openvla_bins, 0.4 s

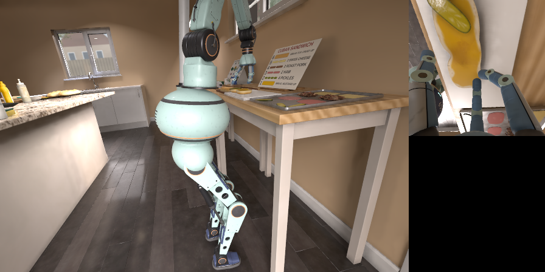R 258 -327 1090, 9 94 33, 92 5 -39, 59, tips 0 -89 144, 10 6 147, -10 6 146. Base. Camera 1028, -9 -94 -32

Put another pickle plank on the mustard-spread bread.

149 155 43 124 86 114 106 128 128 128 128 128 128 128 128 128 128 128 128
